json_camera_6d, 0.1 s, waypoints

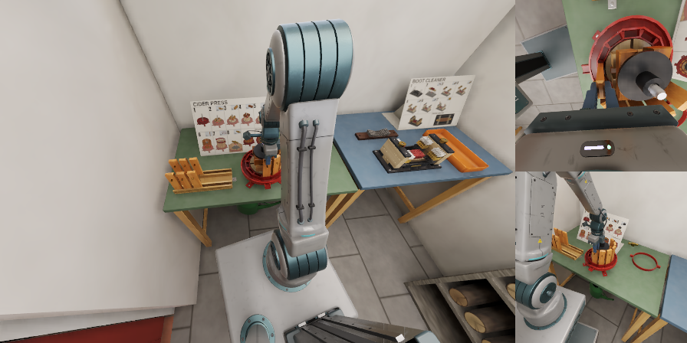R 44 -49 759, -1 61 80, -12 -79 60, 13. Base. Camera 763, 0 -60 -80
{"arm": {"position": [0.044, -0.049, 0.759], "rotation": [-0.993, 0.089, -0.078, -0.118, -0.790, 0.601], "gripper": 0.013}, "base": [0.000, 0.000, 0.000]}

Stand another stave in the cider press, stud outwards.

{"arm": {"position": [0.044, -0.048, 0.759], "rotation": [-0.993, 0.087, -0.079, -0.117, -0.793, 0.598], "gripper": 0.025}, "base": [0.000, 0.000, 0.001]}
